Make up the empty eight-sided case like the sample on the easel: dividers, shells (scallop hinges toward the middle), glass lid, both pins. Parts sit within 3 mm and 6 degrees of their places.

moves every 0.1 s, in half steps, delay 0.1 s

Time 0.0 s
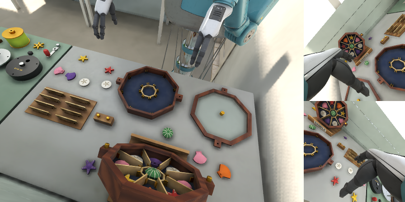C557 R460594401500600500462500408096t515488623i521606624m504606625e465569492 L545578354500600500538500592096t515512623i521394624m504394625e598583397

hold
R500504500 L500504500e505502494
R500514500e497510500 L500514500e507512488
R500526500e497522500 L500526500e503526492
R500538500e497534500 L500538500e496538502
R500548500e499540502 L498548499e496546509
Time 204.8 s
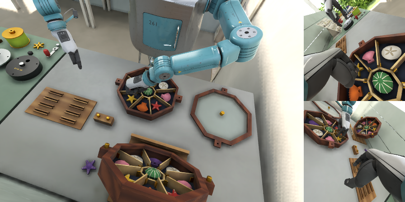C557 R426621378500600500551500414033t515513625i515580625m506543574e390566465 L492645352500600500600500496000t521456580i517452625m506456575e583573360

L500524500
L500516500
L499508502
L497502500
L496500499
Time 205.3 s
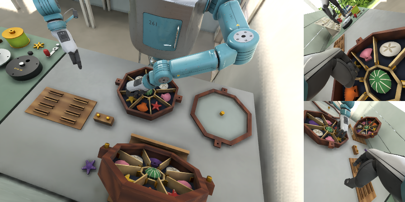C557 R426621378500600500551500414033t515513625i515580625m506543574e390566465 L491648352500600500600500496000t521456580i517452625m506456575e582576360

L497500498
L497500498
hold
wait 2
L502498501
L502492501
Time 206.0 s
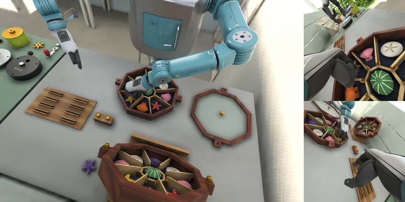C557 R426621378500600500551500414033t515513625i515580625m506543574e390566465 L491648352500600500600500496000t521456580i517452625m506456575e582576360

L502470501e503476500
L507450498e510466500
L532452487e534472501
L560468477
L564484475
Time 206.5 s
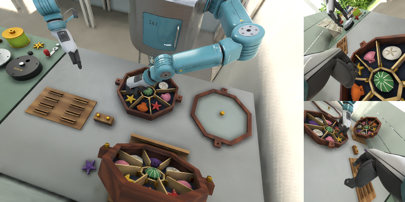C557 R426621378500600500551500414033t515513625i515580625m506543574e390566465 L495639350500600500600500496000t521456580i517452625m506456575e589570360

L547494480
L523500490
hold
hold
L503518500
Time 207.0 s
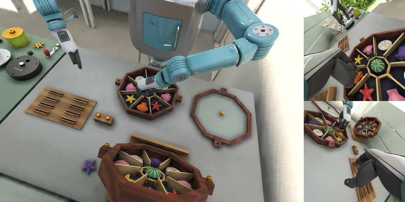C557 R426621378500600500551500414033t515513625i515580625m506543574e390566465 L504637347499600500600501496000t521456580i517452625m506456575e595571361

L504534498
L503538500
L500530500
L500528500
L500524500e491506498
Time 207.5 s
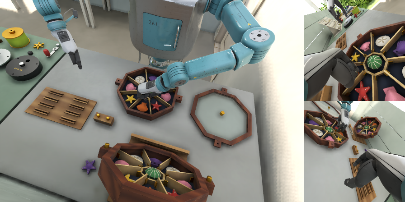C557 R426621378500600500551500414033t515513625i515580625m506543574e390566465 L504645347500600500600500496000t521456580i517452625m506456575e594576361

L500516500
L498506499
L498502499
L498502496
L496500495
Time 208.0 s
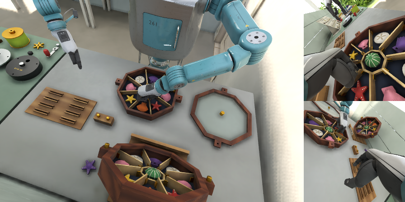C557 R426621378500600500551500414033t515513625i515580625m506543574e390566465 L504648347500600500600500496000t521456580i517452625m506456575e593576361

hold
L498500499
hold
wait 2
L500498500
L502492501
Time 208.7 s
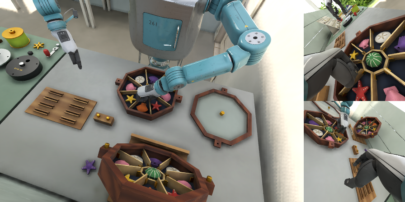C557 R426621378500600500551500414033t515513625i515580625m506543574e390566465 L503648346500600500600500496000t521456580i517452625m506456575e593576361

L502476501
L504460498
L515454486
L530458473
L543474460
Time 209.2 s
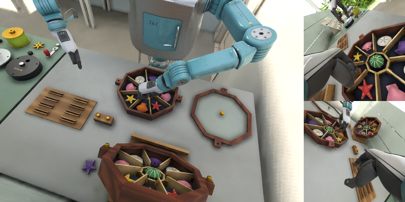C557 R426621378500600500551500414033t515513625i515580625m506543574e390566465 L507639343500600500600500496000t521456580i517452625m506456575e597573361

L548490456
L540500463
L526500475
L514500488e504496501
hold
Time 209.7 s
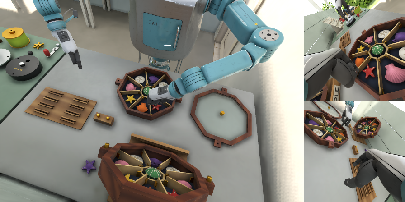C557 R426621378500600500551500414033t515513625i515580625m506543574e390566465 L516637336500600500600500496000t521456580i517452625m506456575e602574363

hold
hold
L500516500
L500532500
L500538500
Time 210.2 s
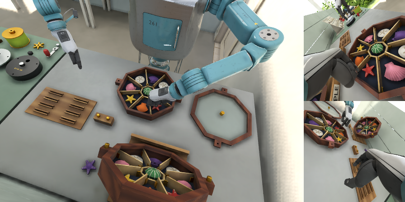C557 R426621378500600500551500414033t515513625i515580625m506543574e390566465 L516641335500600500600500496000t521456580i517452625m506456575e602576363

L500532500
L500526500
L499524502
L500516500
L500508500
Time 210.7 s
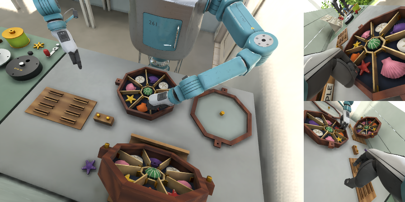C557 R426621378500600500551500414033t515513625i515580625m506543574e390566465 L516647335500600500600500496000t521456580i517452625m506456575e601579363

L499502502
L499500504
L501500506
L502500504
L501500506
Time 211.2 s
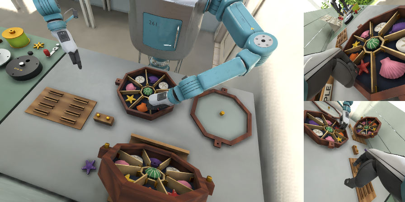C557 R426621378500600500551500414033t515513625i515580625m506543574e390566465 L516648336500600500600500496000t521456580i517452625m506456575e601579363

hold
L501500506
hold
L500500503
hold
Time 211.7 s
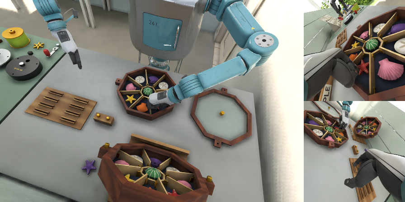C557 R426621378500600500551500414033t515513625i515580625m506543574e390566465 L516648337500600500600500496000t521456580i517452625m506456575e602579363

hold
L501498498
L500492497
L500470497e501478498
L499450504
L497448528
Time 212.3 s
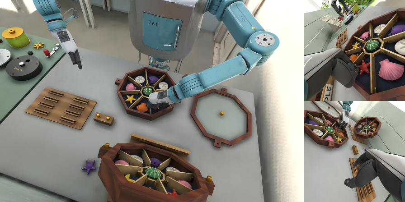C557 R426621377500600500551500414033t515513625i515580625m506543574e390566465 L516644337499600500600500496000t521456580i517452625m506456575e603575363

L493466550
L493496550
L495522536
L498534519
L500534507
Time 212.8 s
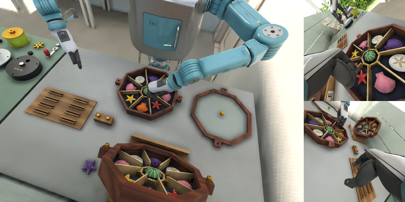C557 R426621378500600500551500414033t515513625i515580625m506543574e390566465 L515641347500600500600500496000t521456580i517452625m506456575e604573363

L500530500e491510498
L500528500
L500518500
L500510500
L500502497
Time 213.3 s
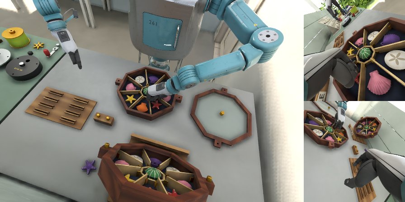C557 R426621378500600500551500414033t515513625i515580625m506543574e390566465 L515647347500600500600500496000t521456580i517452625m506456575e603576363

L501500496
L501500496
L501500496
L501500496
L501500496
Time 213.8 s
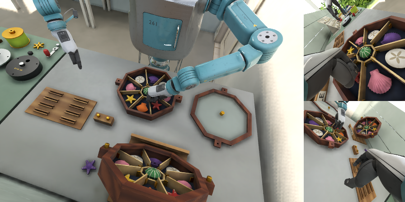C557 R426621378500600500551500414033t515513625i515580625m506543574e390566465 L515648346500600500600500496000t521456580i517452625m506456575e603576363

L504500495
L504500495
L502500494
L501500496
hold
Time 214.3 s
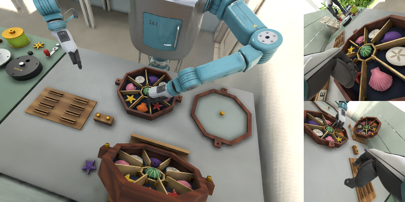C557 R426621378500600500551500414033t515513625i515580625m506543574e390566465 L515648345500600500600500496000t521456580i517452625m506456575e604577363

hold
L500498500
L499492502
L499470502
L501450506501504498500
L509452524507520500500
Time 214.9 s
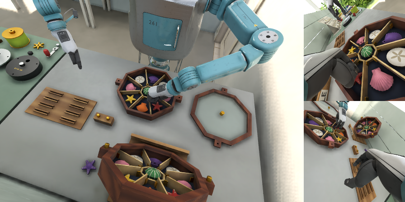C557 R426621378500600500551500414033t515513625i515580625m506543574e390566465 L515644345500600500600500495000t521456580i517452625m506456575e604574363

L518466546512538501500
L521484561516550502500e506516502
L522496567518556503500e500522500
L524502568518558506500e496528499
L524502568518558509500e493530500
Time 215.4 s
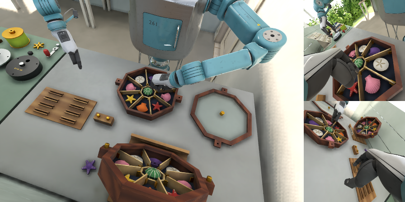C557 R426621378500600500551500414033t515513625i515580625m506543574e390566465 L520637359500599511591505458000t521456580i517452625m506456575e606578364

L524500568520558510500e486530499
L522500567518556509500e484526498
L519502557516548509500e486522499
L516502545513536510500e488518499
L511500528508524506500
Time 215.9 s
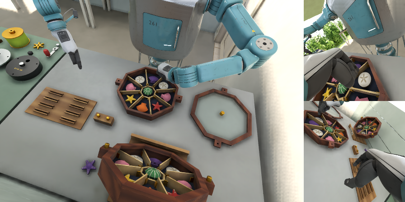C557 R426621378500600500551500414033t515513625i515580625m506543574e390566465 L526637377500596526560521423000t521456580i517452625m506456575e603584364

L505502516503514502500
L501500508502506501500
L500500503
hold
hold
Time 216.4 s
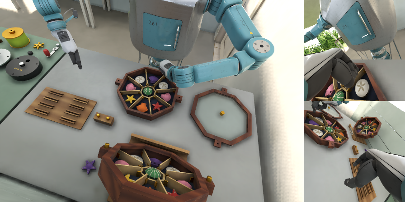C557 R426621378500600500551500414033t515513625i515580625m506543574e390566465 L527637380500596529552525418000t521456580i517452625m506456575e603585364

hold
L500518500
L502534501
L502538501
L502532501
L500526500
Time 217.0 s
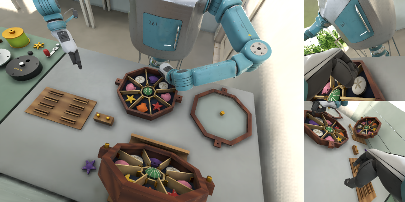C557 R426621378500600500551500414033t515513625i515580625m506543574e390566465 L527644380500596529552525418000t521456580i517452625m506456575e602589364

L500524500
L501516498
L501508498
L501502498
L501500496
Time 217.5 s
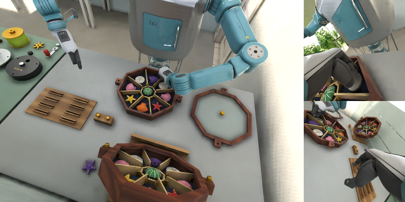C557 R426621378500600500551500414033t515513625i515580625m506543574e390566465 L527648380500596529552525418000t521456580i517452625m506456575e602591365

L501500496
L502500497
hold
L501500498
hold
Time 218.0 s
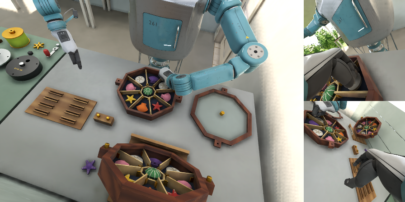C557 R426621378500600500551500414033t515513625i515580625m506543574e390566465 L528648379500596529552525418000t521456580i517452625m506456575e602591365

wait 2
L499498502
L499492502
L499468502e502478497
L500446500498496499500e508466496
L493448492495478494500e521462498
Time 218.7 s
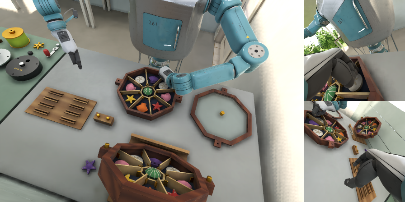C557 R426621377500600500551500414033t515513625i515580625m506543574e390566465 L527643379500596529552524418000t521456580i517452625m506456575e603587364

L488464486488460489500e530464503
L486482479484446488500e535464506
L482492477481440488500
L482498477482438491500
L482500477482438491500
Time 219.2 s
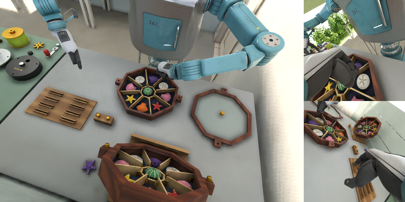C557 R426621378500600500551500414033t515513625i515580625m506543574e390566465 L524637374500599516583509445000t521456580i517452625m506456575e611578366

L482500477480438493500
L483502480481440496500e506452502
L486512485486452499500e500468500
L490524490492468501500e494492498
L495532494496484502500e492508497
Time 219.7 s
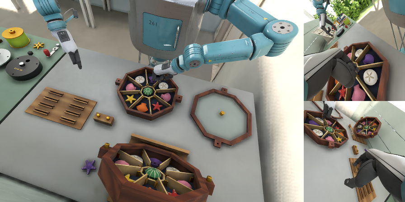C557 R426621378500600500551500414033t515513625i515580625m506543574e390566465 L520639369500600501600500491000t521456580i517452625m506456575e612570366

L500534497
L501534498
L500530500
L500520500
hold
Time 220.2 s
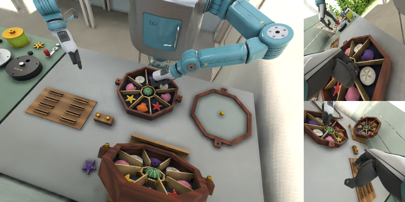C557 R426621378500600500551500414033t515513625i515580625m506543574e390566465 L519647368499600500600501495000t521456580i517452625m506456575e611574366

L502502501
L503500502
L504500501
L504500501
hold
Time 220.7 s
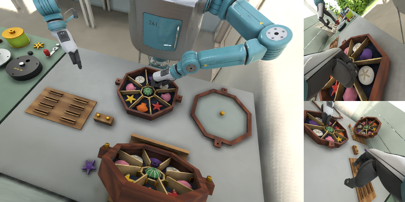C557 R426621378500600500551500414033t515513625i515580625m506543574e390566465 L520648368499600500600501495000t521456580i517452625m506456575e611574366

L502500501
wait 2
L498498499
L498492499
L498470499
L496450502
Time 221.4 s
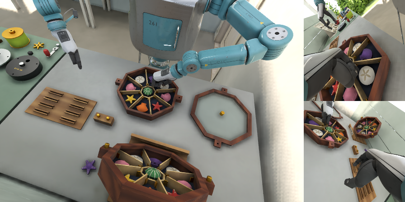C557 R426621378500600500551500414033t515513625i515580625m506543574e390566465 L520646368499600500600501495000t521456580i517452625m506456575e612572366

L478450516
L460466530
L459496532
L470520523e464508488
L486534512
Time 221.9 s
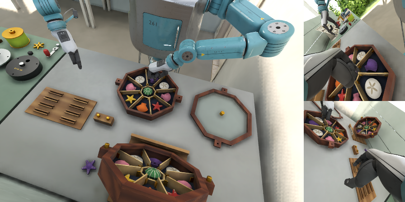C557 R426621378500600500551500414033t515513625i515580625m506543574e390566465 L513639374500600500600500495000t521456580i517452625m506456575e605570363

L495534504500500500500
L500532500
L500528500
L500518500
L500508500
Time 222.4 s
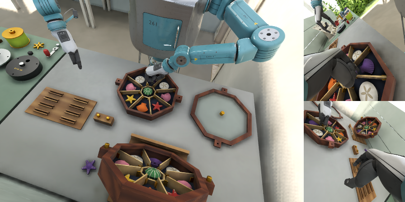C557 R426621378500600500551500414033t515513625i515580625m506543574e390566465 L512647374500600500600500495000t521456580i517452625m506456575e603575363

L499502502
L498500503
L498500506
hold
L498500503
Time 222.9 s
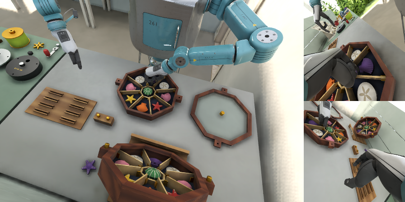C557 R426621378500600500551500414033t515513625i515580625m506543574e390566465 L511648375500600500600500495000t521456580i517452625m506456575e603575363

L498500503
hold
hold
hold
L500498500
L501492498
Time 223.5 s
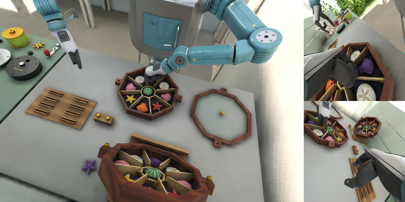C557 R426621378500600500551500414033t515513625i515580625m506543574e390566465 L511648376500600500600500495000t521456580i517452625m506456575e603575363

L501468498
L495446496
L469450494
L442468491e444476488
L437498490
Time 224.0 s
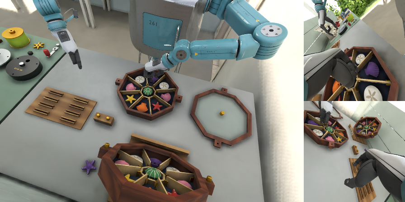C557 R426621378500600500551500414033t515513625i515580625m506543574e390566465 L505638374500600500600500495000t521456580i517452625m506456575e598569362

L450520493
L475534496
L492534497
L500532500
L500528500
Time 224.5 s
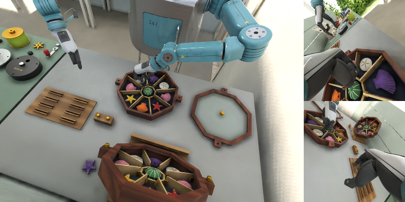C557 R426621378500600500551500414033t515513625i515580625m506543574e390566465 L499644373500600500600500495000t521456580i517452625m506456575e590574360

L500520500
L501510498
L502504501
L500500503
L499500504
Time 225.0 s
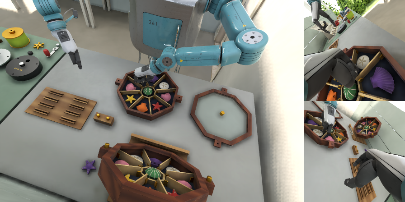C557 R426621378500600500551500414033t515513625i515580625m506543574e390566465 L499648373500600500600500495000t521456580i517452625m506456575e590576360

L498500503
hold
hold
hold
L501498498
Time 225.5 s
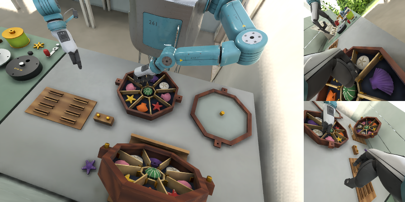C557 R426621378500600500551500414033t515513625i515580625m506543574e390566465 L498648374500600500600500495000t521456580i517452625m506456575e590576360

L501492498
L501468498
L498448496
L485448474e491462498
L472468451e477474498
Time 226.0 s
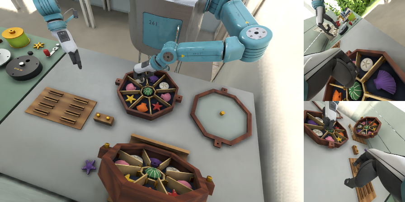C557 R426621378500600500551500414033t515513625i515580625m506543574e390566465 L497639371500600500600500495000t521456580i517452625m506456575e590570360

L469498449
L476522462
L487534480
L496534492
L500532500
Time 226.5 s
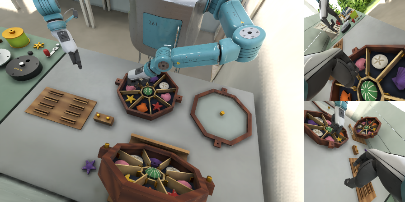C557 R426621378500600500551500414033t515513625i515580625m506543574e390566465 L492644363500600500600500495000t521456580i517452625m506456575e585574360

L502528501
L500520500
hold
L499502502
L499500504
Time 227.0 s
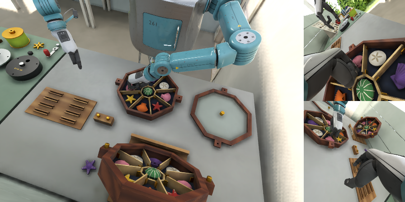C557 R426621378500600500551500414033t515513625i515580625m506543574e390566465 L492648363500600500600500495000t521456580i517452625m506456575e585576360

L498500506
L496500505
hold
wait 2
L501498498
L501492498
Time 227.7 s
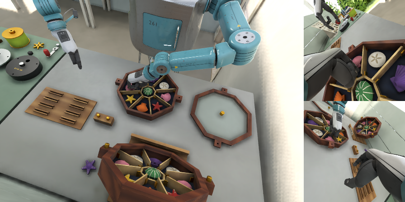C557 R426621378500600500551500414033t515513625i515580625m506543574e390566465 L492648364500600500600500495000t521456580i517452625m506456575e584576360

L501472498
L498452496e503468500
L484450481496500505500
L469462464494500511500
L457480450494500515500
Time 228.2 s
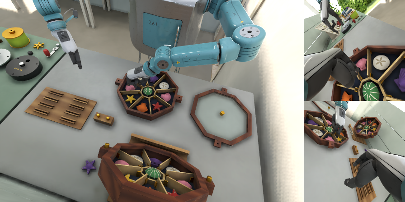C557 R426621378500600500551500414033t515513625i515580625m506543574e390566465 L490639361497600498600503495000t521456580i517452625m506456575e584572360

L455496444492500517500
L464514455492500514500
L479530474494500508500
L491536488
L497534498e493514502
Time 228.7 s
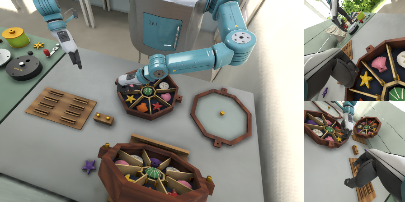C557 R426621378500600500551500414033t515513625i515580625m506543574e390566465 L481641350487599493599513495000t521456580i517452625m506456575e580579360

L500530500e494510501
L500526500
L500518500
L500508500
L503502500
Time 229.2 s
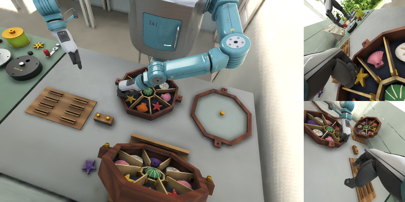C557 R426621377500600500551500414033t515513625i515580625m506543574e390566465 L481648350487599493599513495000t521456580i517452625m506456575e578582360

hold
L503500500
L504500501
hold
hold
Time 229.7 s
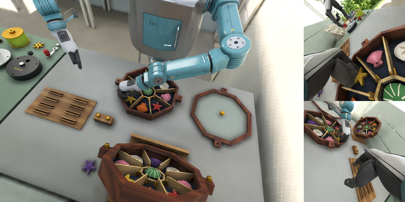C557 R426621378500600500551500414033t515513625i515580625m506543574e390566465 L481648350487599493599513495000t521456580i517452625m506456575e579582360

hold
L498498499
L497492500
L497472500
L500454503
L518450513501500498500
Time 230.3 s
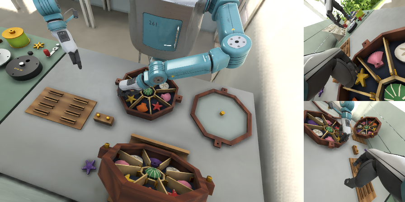C557 R426621378500600500551500414033t515513625i515580625m506543574e390566465 L481642350486599492599513495000t521456580i517452625m506456575e580579360

L537460528505500494500
L551478539506500489500e540464500
L558494546506500489500e540468503
L561500549507500488500
L561502549507500488500
